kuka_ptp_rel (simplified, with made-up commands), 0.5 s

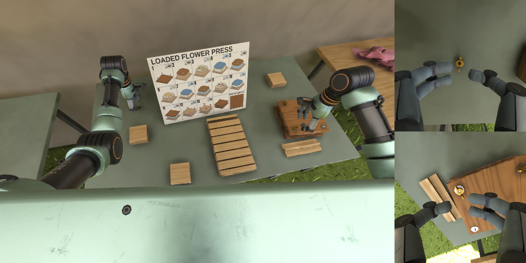R joints 5 50 105 52 -105 26, 429 -443 115, 0 0 -100, 97 -24 0, 24, tips 0 -22 129, 12 19 130, -12 20 131. L joints 36 6 63 5 -99 1, 600 286 36, 0 0 -100, -100 -7 0, 24, tips 0 21 130, 12 -20 131, -12 -20 131. Torso joints 742. Base. Camera 116 -3 683, 45 -1 -89, -3 -100 0

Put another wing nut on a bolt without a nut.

R: GRIP(24.5)
L: PTP_REL {A1 -0.20, A2 -0.28, A3 -6.07, A4 -0.23, A5 6.37, A6 -1.64}
L: GRIP(23.6)
